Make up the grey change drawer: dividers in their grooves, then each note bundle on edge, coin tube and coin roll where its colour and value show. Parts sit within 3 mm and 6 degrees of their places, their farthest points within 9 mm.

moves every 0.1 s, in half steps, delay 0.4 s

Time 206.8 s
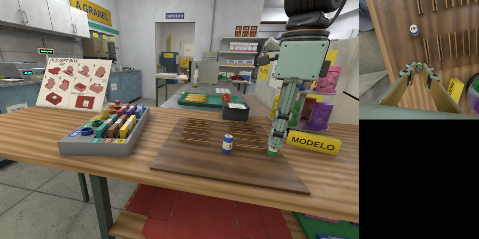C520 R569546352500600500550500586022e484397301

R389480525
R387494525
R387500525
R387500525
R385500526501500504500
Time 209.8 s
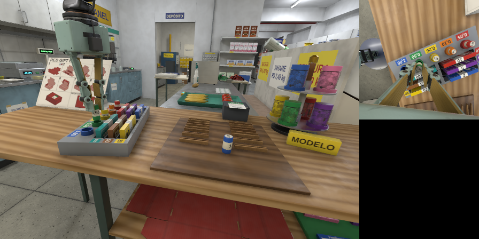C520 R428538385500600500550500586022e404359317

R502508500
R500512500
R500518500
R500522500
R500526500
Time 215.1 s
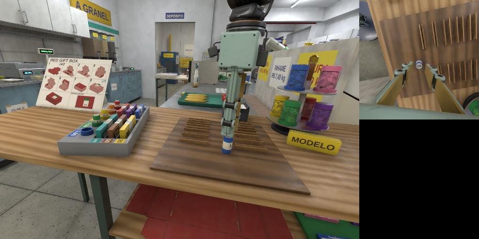C520 R539544360500600500550500586044e467383305

R500508500
hold
hold
hold
R500500500500500500460
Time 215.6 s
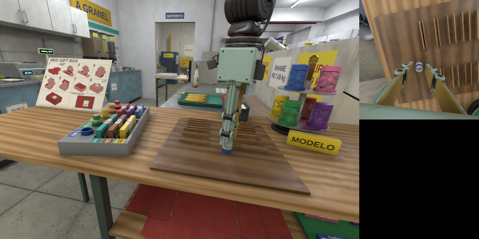C520 R539552360500600500550500586044e470387307

R500500500500500500460
R500500500500500500460
R500498500500500500460
hold
hold
R500500500
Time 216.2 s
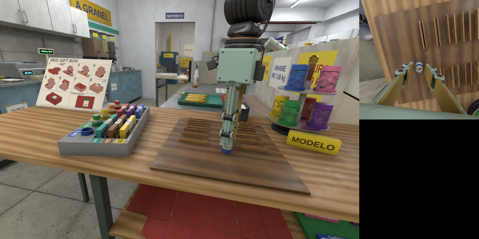C520 R539552360500600500550500586035e470387308

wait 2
R500486500
R498470500
R484438501
R468414501
R441408502
R424420505
R404444506
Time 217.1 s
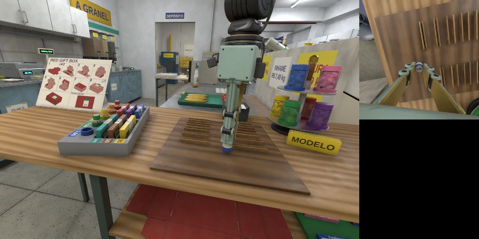C520 R539549360500600500550500586026e469386307

R392462506
R386484507
R383494506
R381500506
R381500506
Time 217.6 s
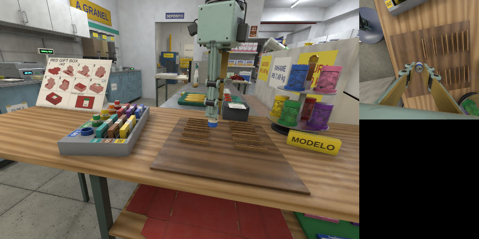C520 R523529361502600501550498586026e452370301

R382500508
R381500506
R382500508
R381500506
R382502508
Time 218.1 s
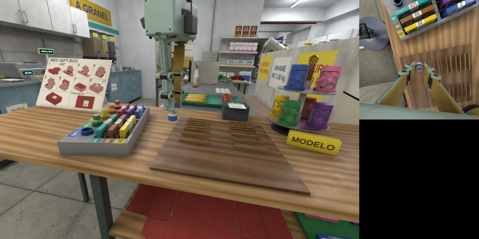C520 R493527363502600501550498586026e434360300

R381502506
R383500506
R385500505
R394504508
R406512506
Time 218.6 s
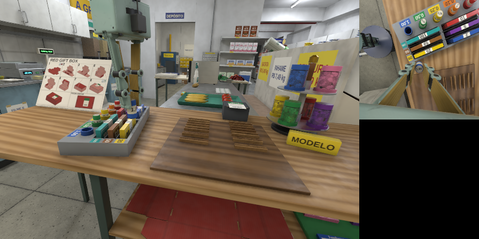C520 R462527365502600500550499586026e417354300

R430530504
R456546503
R478548502
R492538499
R498518500
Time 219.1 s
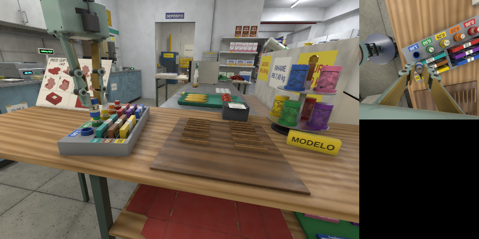C520 R434528367502600500550499586026e403350300

hold
R500498500
hold
hold
R500502500
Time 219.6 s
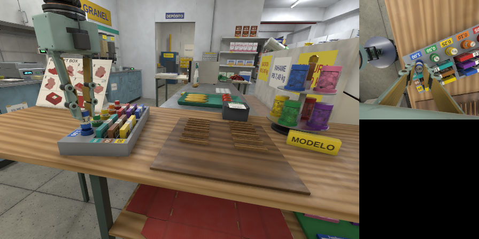C520 R428538367500600500550500586026e404354308

R500506500
R500510500
R500512498
R500518498
R500522500
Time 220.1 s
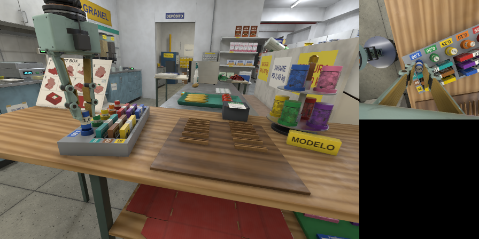C520 R428538367500600500550500586026e404354308

R500526500
R500526500
R500522500
R500516500
R500508500
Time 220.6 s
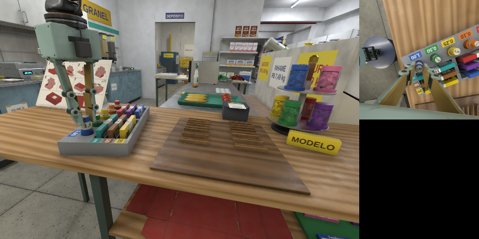C520 R428543367500600500550500586026e405356311

hold
hold
R500502500500500500513
R500500500
hold
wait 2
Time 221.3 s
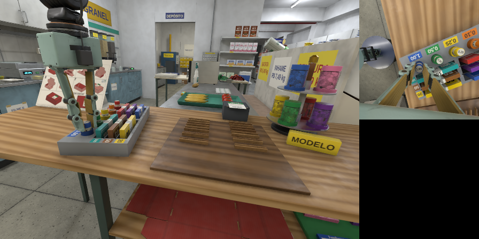C520 R428547367500600500550500586026e407359315

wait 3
R500488500
R500470500
R500438500
R500410498
R496394487
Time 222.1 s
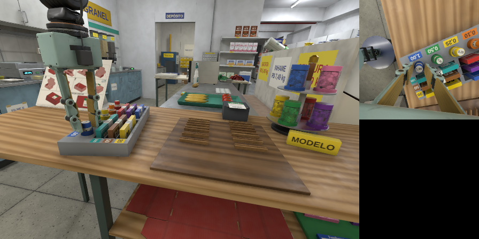C520 R428547367500600500550500586040e407359315

R490392475
R483400460
R479412449
R482438454
R489464469
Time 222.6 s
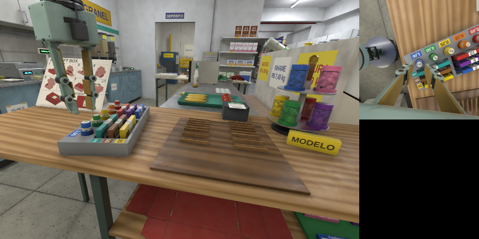C520 R428529366500600501550499586040e401350300

R496486487
hold
hold
hold
hold
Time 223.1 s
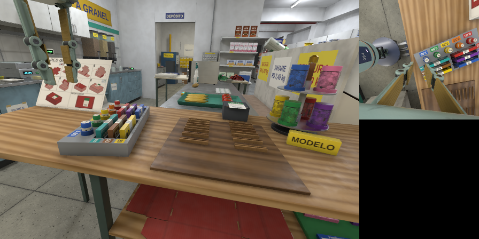C520 R423510356501600502550498586040e392341278

hold
hold
hold
hold
hold
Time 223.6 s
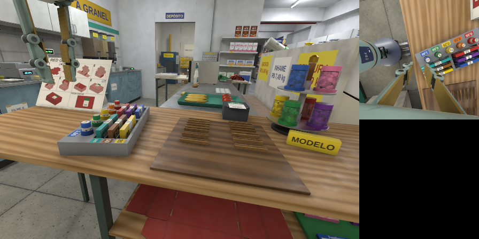C520 R423509356500600500550500586040e392341278

hold
hold
hold
hold
hold
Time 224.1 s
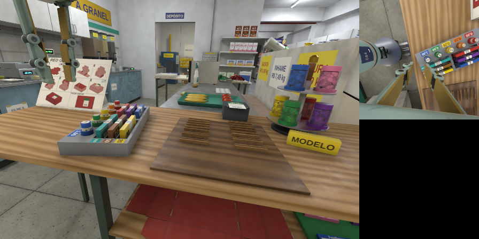C520 R423509356500600500550500586040e392341279

hold
hold
hold
hold
hold
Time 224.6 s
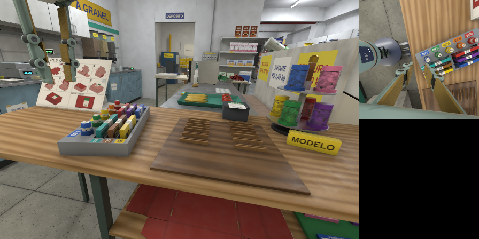C520 R423509356500600500550500586040e392341279

done
